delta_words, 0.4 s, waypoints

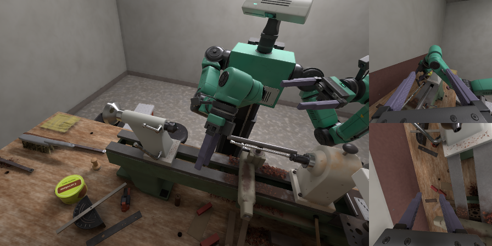R 76 384 291, -27 84 -47, 51 54 67, 46. L 308 214 399, -99 7 -12, -13 -17 98, 80. Camera 660, 4 64 77, 100 -7 0

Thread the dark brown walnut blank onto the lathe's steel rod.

R left 24 down 15 near 24 tipaway 4 cw 21 tipright 13 L right 0 tipaway 0
